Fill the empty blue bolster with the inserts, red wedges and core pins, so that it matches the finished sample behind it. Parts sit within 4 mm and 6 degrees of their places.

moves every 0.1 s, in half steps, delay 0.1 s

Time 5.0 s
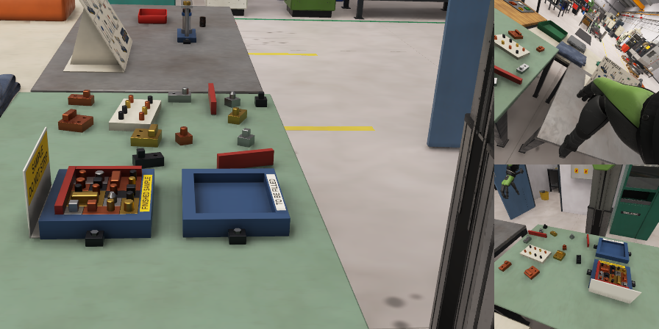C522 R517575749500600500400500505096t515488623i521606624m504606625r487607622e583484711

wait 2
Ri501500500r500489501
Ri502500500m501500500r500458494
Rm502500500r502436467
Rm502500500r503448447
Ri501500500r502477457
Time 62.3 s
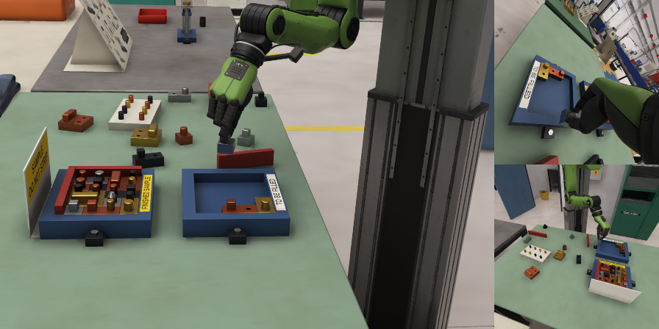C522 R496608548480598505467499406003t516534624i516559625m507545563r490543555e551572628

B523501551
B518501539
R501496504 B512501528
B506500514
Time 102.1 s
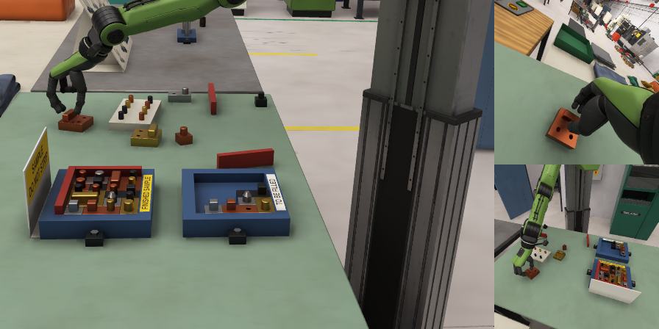C522 R403624628500600500403500524026t515527625i523569625m506567625r490540566e493553648

R500512500t500504500i500496500m500495500
Rt500504500i500496500m500495500
Rt500505500i500496500m500495500
Ri500496500m500495500
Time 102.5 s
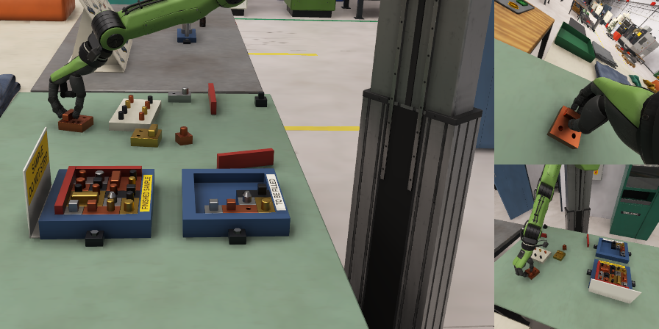C522 R403627628501600499403501524016t515532625i523564625m506561625r490540566e492553647

Rt500500499i500496501m500500499
Ri500496500m500500499
Rt500500499i500495500
Rt500511497i500496498m500494498r500500499
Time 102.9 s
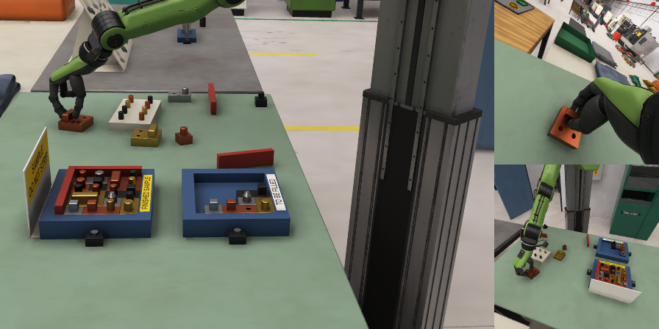C522 R402627628501600499403501524014t515531624i524560626m506561625r490540566e492553647

Rt502521494i499492497m499490497r500500497
Rt503528490i498489495m499487495
Ri498488495r500500497
Rm500487494r500500497
hold
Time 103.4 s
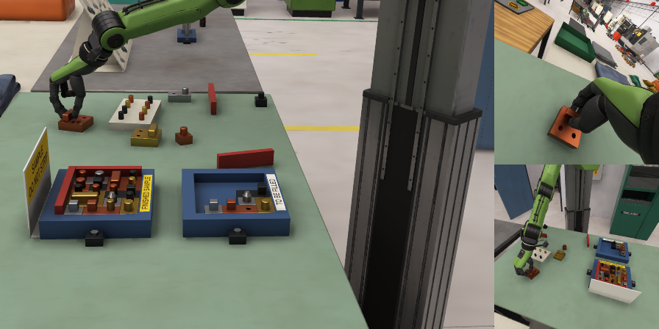C522 R403627628501600499403501524011t515534624i524560625m506560625r490540563e492553647

Rr500500497
hold
R501498498t502525490r500501497
R501484498500502500500
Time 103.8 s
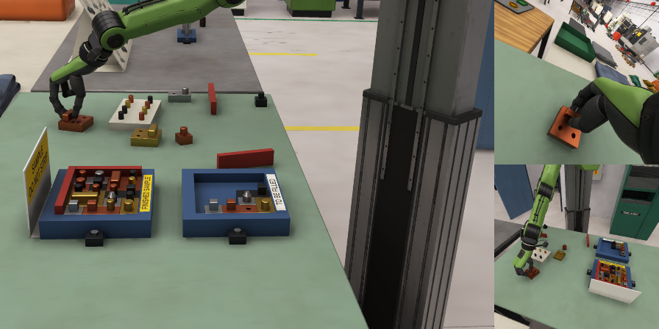C522 R403627628501600499403501524010t516534624i525560625m507560625r490540559e492553647

R501466498502506501500
R499444497502508501500r500501498
R501428503502510501500
R512430515501516503500
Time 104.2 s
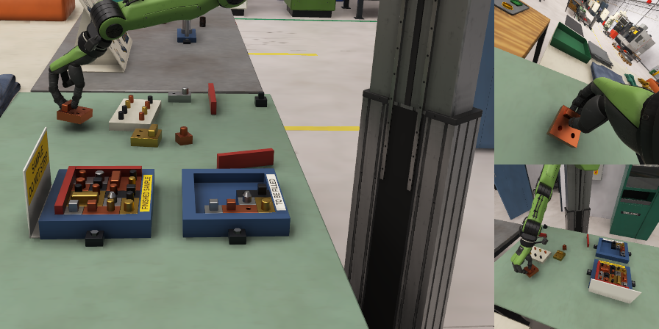C522 R403619628501600500404501528011t516534624i524559625m507559625r490542557e493553650

R526444528499524502500t503526490i497489496r500501499
R539466546500532500500
R547484557500536500500
R555494560500538500500
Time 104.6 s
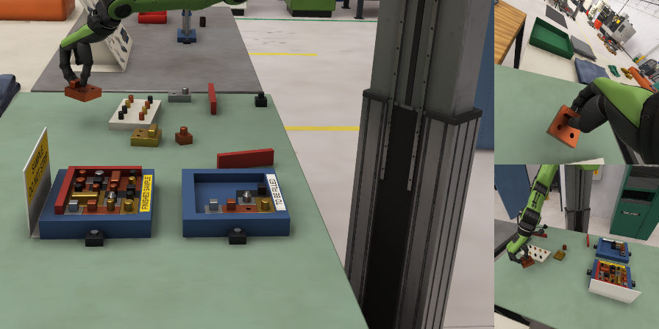C522 R409609637499600501412499547011t516534625i524560625m507559625r490543556e496553660

R558494557502538501500
R562496552502538501500
R563496550504536501500
R555496543504530501500
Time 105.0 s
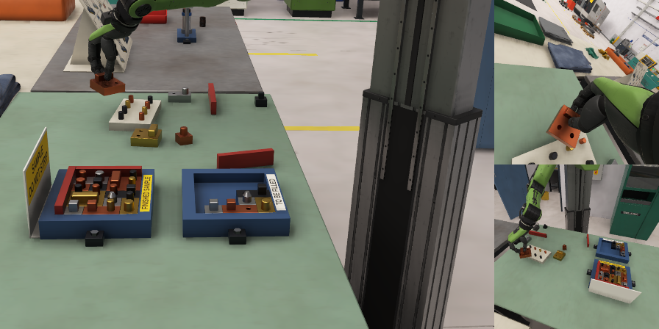C522 R422609649498600502429497570011t516534625i523560625m507559625r490543556e502553671

R545496535504524501500
R532496524504518501500
R518496515502512501500
R509498505
